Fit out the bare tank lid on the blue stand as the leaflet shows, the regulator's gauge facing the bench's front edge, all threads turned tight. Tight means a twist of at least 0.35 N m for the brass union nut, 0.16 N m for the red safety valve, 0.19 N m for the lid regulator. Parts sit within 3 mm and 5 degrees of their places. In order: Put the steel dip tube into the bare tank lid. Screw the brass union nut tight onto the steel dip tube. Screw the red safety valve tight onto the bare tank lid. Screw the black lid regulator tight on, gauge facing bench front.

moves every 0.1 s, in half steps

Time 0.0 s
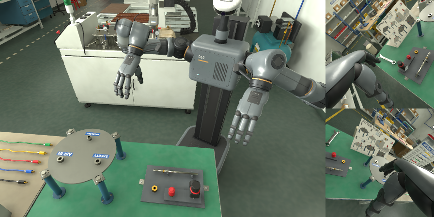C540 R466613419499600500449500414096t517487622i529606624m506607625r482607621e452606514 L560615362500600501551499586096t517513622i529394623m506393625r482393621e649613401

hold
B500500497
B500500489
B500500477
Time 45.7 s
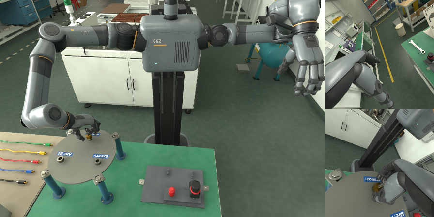C540 R417651389501600501553499584037t517520624i526573624m506574624r487540566e388568443 L597581378500600501496499600096t517513622i529394623m506393625r482393621e635576472

R499502499500396503500
R499500499500394503500e527486459
R499500499500394503500
R500500497499396504500
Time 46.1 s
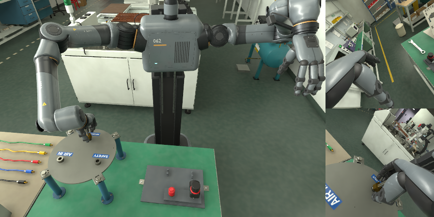C540 R417651389501600501477499597037t517520624i526573624m506574624r487540566e394565435 L597581378500600501496499600096t517513622i529394623m506393625r482393621e635576472

R500502497499396504500
R500500497499394501500
R499500499499394501500e496474516
R500500500499394501500
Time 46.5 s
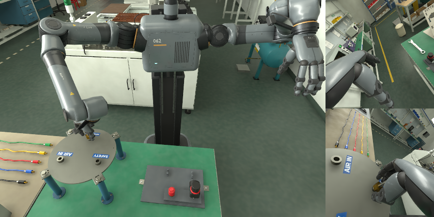C540 R417651388500600501414499551037t517520624i526573624m506574624r487540566e394561436 L597581378500600501496499600096t517513622i529394623m506393625r482393621e635576472

R503500500499394501500
R501500499499396501500
R501500499499396499500
R501500501499396499500
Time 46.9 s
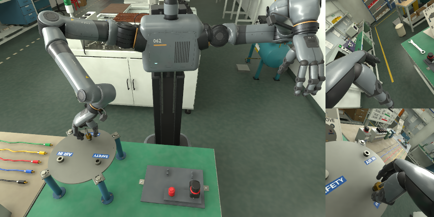C540 R417651388500600501403500474037t517520624i526573624m506574624r487540566e389558447 L597581378500600501496499600096t517513622i529394623m506393625r482393621e635576472

R501500501497396500500
R501498501499396499500
R500498503499426499500
R500498500497468500500
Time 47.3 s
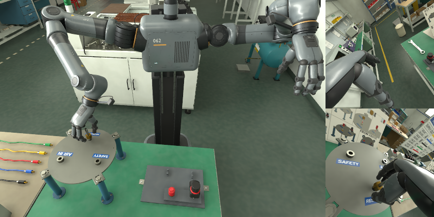C540 R417651389499600501437500422037t517520624i526573624m506574624r487540566e384559467 L597580378500600501496499600096t517513622i529394623m506393625r482393621e635576472

hold
R500500497
Rt500502500m500499500
Rt500506500i500496500m500495500
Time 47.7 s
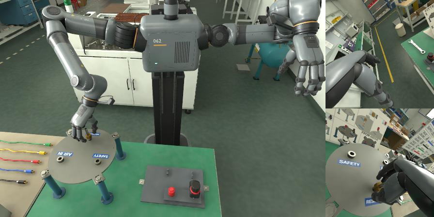C540 R418651388499600500438500422036t517521624i526573624m506573624r487540566e384559469 L597581378500600501496499600096t517513622i529394623m506393625r482393621e635576472

hold
Rt500505500i500496500m500495500
Rt500505500i500496500m500495500
Rt500504500i500496500m500495500
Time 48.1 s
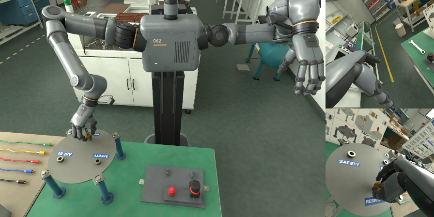C540 R418651388499600500437500422023t517528624i525568624m506567624r487540566e384559469 L597581378500600501496499600096t517513622i529394623m506393625r482393621e635576472

Rt500504500i500496500m500495500
Rt500505500i500496500m500495500
Rt500500499i500496500m500495500
Ri500496500m500500499
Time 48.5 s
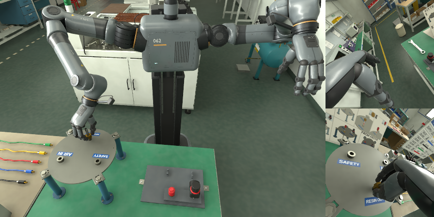C540 R417651388499600500437500422018t517529624i525563625m506563625r487540566e384559469 L597581378500600501496499600096t517513622i529394623m506393625r482393621e635576472

Ri500495500m500501499
Rt500502500i500499500m500498499
Rt501513497i500496498m500492498r500500499
Rt502521494i499492497m500489497r500500497
R500500500500502500500i499491497m500490496
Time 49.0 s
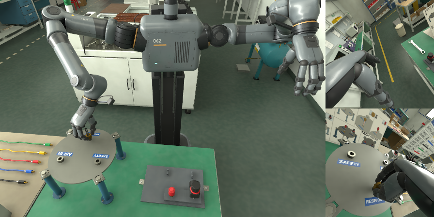C540 R418651388499600500437500422014t517531623i525561624m506562625r487540565e384559469 L597581378500600501496499600096t517513622i529394623m506393625r482393621e635576472

R500500500500532500500t501519494m500489496r500500497
R499500499501574499500r500500497
R499500499501600499500t501519493i499491497m500489495
R499500499501606501500t502522492i499490497m500488495r500500497e533500394
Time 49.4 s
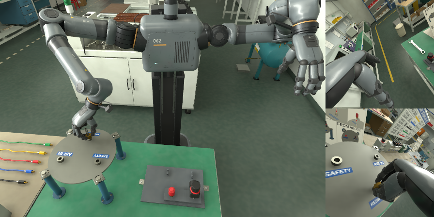C540 R417651388501600500409501459014t517531623i525561624m506562625r487540561e386559455 L597581378500600501496499600096t517513622i529394623m506393625r482393621e635576472

R497500500501606501500t502525490i499489496m500486494 L499500499
R499500501501606501500t503527490i499488496r500501497 L499500501
R499500501500606500500m500486493
R499500501500604500500r500501498e522518455 L500498503
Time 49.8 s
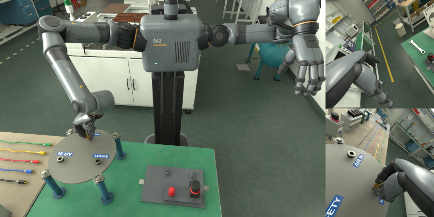C540 R417651388500600500407499538013t517531623i525560624m506562625r487541558e392561438 L597581378500600501496499600096t517513622i529394623m506393625r482393621e635576472

R499500501500604500500m500485493r500501499
R499500501500604500500
R500500503500604500500
R500500503500604500500
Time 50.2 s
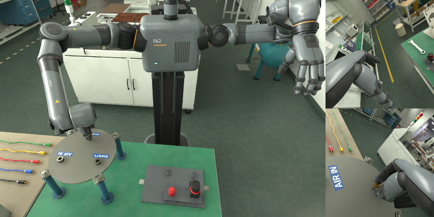C540 R416651388499600501463499593013t517531623i525560624m506562624r487542557e394566434 L597581378500600501496499600096t517513622i529394623m506393625r482393621e635576472

R500500503500604500500e488510516
R500500503499604499500
R501500501499604499500
R501500501500604500500
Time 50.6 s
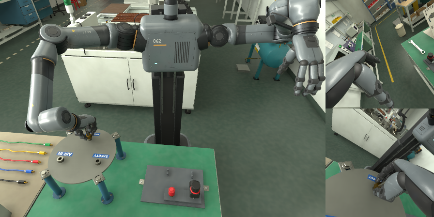C540 R417651389499600501540499591013t518531623i525560624m506562624r487542557e390568439 L597581378500600501496499600096t517513622i529394623m506393625r482393621e635576472

R501500501500604500500
R501500501499604499500
R501500501499604499500
R503500500500604500500
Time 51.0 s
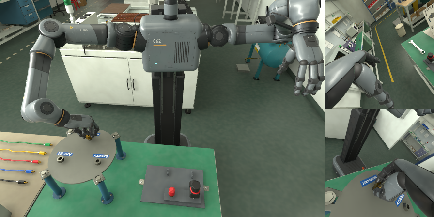C540 R417651389500600502594499535013t518531623i525560624m506562624r487542557e385566453 L597581378500600501496499600096t517513622i529394623m506393625r482393621e635576472

R503500500500604500500
R503500500500604500500
R503500500499604501500
R503500500499604501500
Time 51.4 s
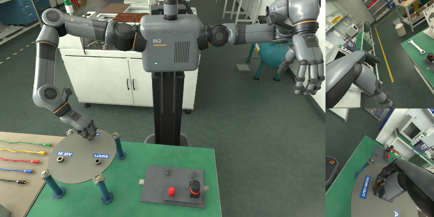C540 R418651389500600502590501457013t518531623i525560624m506562624r487542557e383561471 L597581378500600501496499600096t517513622i529394623m506393625r482393621e635576472

R501500499499590499500t501526489r500501499
R501500499499570499500
R501500499500562500500
R499500499500554500500 L497500497
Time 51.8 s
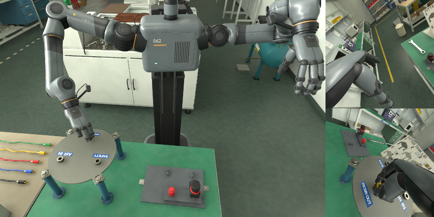C540 R418652389501600501550501414013t517531623i525560624m506562624r486543556e384556480 L597581378500600501496499600096t517513622i529394623m506393625r482393621e635576472

R499500499500530500500
hold
hold
R497500500500500500500t503525491i499490496
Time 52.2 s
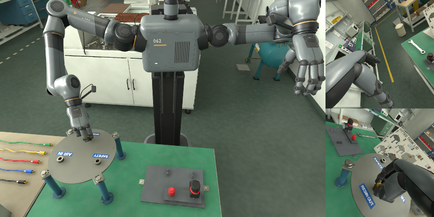C540 R418652389501600501538501408013t517531623i525560624m506562624r486543556e385555480 L597581378500600501496499600096t517513622i529394623m506393625r482393621e635575472

Rt501512496i500495498m500493497 L500500500
R497500500500498500500t500499500i500499500m500499500
R497500500500496500500i500501500m500501500
R497500500500490500500t500499500i500501500m500502500
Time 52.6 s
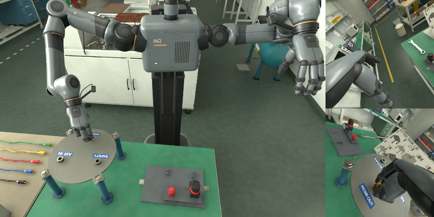C540 R418651389501600501539500408016t517529623i525561625m506563625r486543556e385555480 L597581378500600501496499600096t517513622i529394623m506393625r482393621e635575472

R499500501501470501500t500499500i500502500m500502500
R499500501500448500500t499497500i500503500m500503500
R500502500500436500500t499491500i501510500m500509500r500498504
R500502500500422500500t500491500i501513500r500499505 L500500500
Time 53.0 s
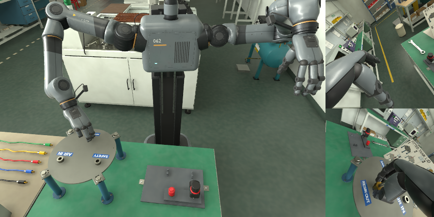C540 R418651389501600501568500427025t516525623i525566625m506567625r486542557e384558478 L596581378500600501496499600096t517513622i529394623m506393625r482393621e635575472

R500500500500406500500t500494500i501509500r500499505
R499500499500398500500i500503500r500499506
R499500499500396500500i500499500r500499505
R499500499500396500500r500499504e508528415
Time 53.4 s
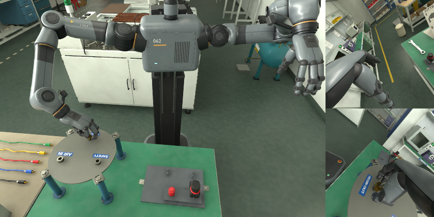C540 R418651389501600500600499492038t516519623i526574625m506573625r487541565e383564464 L597581378500600501496499600096t517513622i529394623m506393625r482393621e635576472

R499500499501394501500
R500498497501394501500t500501500
R500502500501394501500
R499502499500396503500 L501500501
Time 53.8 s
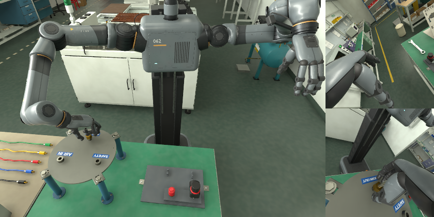C540 R417651389501600501574499567037t517520623i526574625m506573625r487540566e387569447 L597581378500600501496499600096t517513622i529394623m506393625r482393621e635576472

R499500499500396503500e529500439
R499500499500394503500
R500500497500394503500
R501500499500394503500
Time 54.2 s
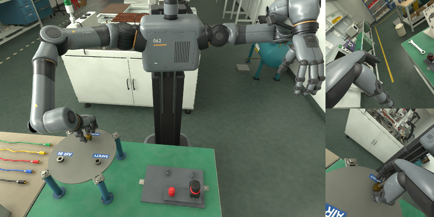C540 R417651389501600501505499600037t517520623i526574625m506573625r487540566e392569436 L597581378500600501496499600096t517513622i529394623m506393625r482393621e635576472

R501500499499394504500e514480485
R500500500497396503500
R500500500499394501500
R500500500499394501500
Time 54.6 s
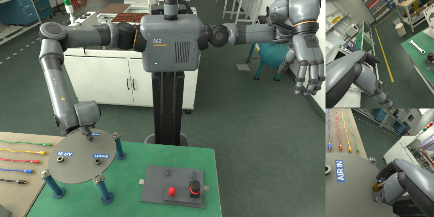C540 R417651388500600501432500573037t517520623i526574625m506573625r487540566e393565435 L597581378500600501496499600096t517513622i529394623m506393625r482393621e635576472

R501500499499394501500
R501500499499394501500
R501500499499396501500
R501500501499396501500
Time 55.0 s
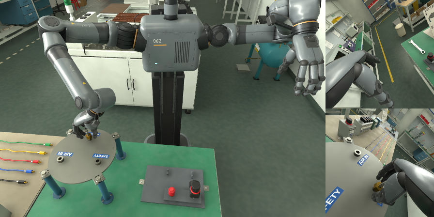C540 R417651388500600501400500502037t517520623i526574625m506573625r487540566e389561444 L597581378500600501496499600096t517513622i529394623m506393625r482393621e635576472

R501498501499394499500
R501498501499394499500
R501500501499396499500
R501500501499428499500
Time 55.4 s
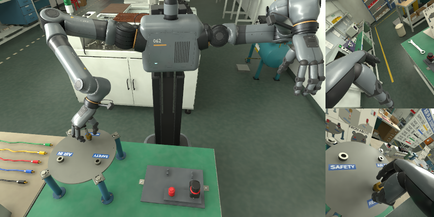C540 R417651388500600501429500430037t517520623i526574625m506573625r487540566e384559464 L597581378500600501496499600096t517513622i529394623m506393625r482393621e635576472

R501498501497470500500
hold
hold
hold
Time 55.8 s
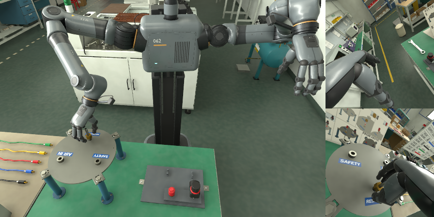C540 R418651388499600500439500421037t517520623i526574625m506573625r487540566e383559469 L597581378500600501496499600096t517513622i529394623m506393625r482393621e635576472

hold
hold
R497500500
R497502500
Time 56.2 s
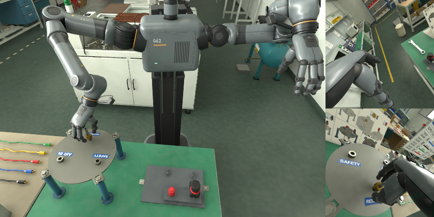C540 R417651388500600500439500421037t517520623i526574625m506573625r487540566e383559469 L597581378500600501496499600096t517513622i529394623m506393625r482393621e635576472

hold
hold
Ri500499500m500498500
Rt500505500i500495500m500494500
hold
